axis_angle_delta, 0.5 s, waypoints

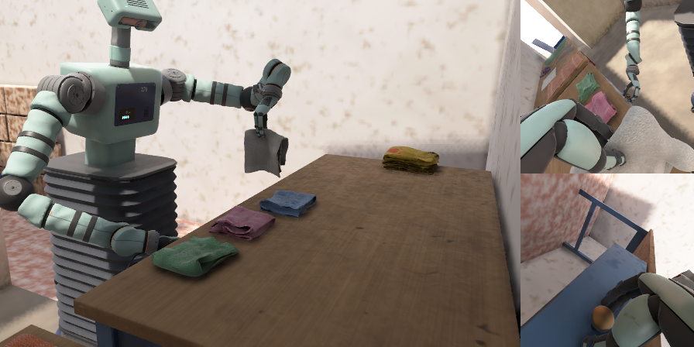R 467 -197 704, 96 1 -28, -1 100 0, 42, tips 13 12 105, 18 67 106, 3 67 105. L 511 116 1008, 0 9 -100, -1 100 9, 8, tips 12 -26 106, 18 -48 107, 3 -47 106. Base. Camera 1065 -1082 1214, -41 88 -25, 90 43 1

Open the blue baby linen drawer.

right position: 0.0 0.0 0.0; rotation: -0.30 0.77 -0.56 0.1; gripper: 2.7; thumb: 0.0 0.9 0.0; index: 0.0 -0.9 0.0; middle: 0.0 -0.8 0.0
left position: 0.0 0.0 0.0; gripper: 0.0; thumb: 0.1 -0.6 -0.2; index: -0.1 0.4 -0.2; middle: 0.0 0.2 -0.1
base: 0.0 0.0 0.0
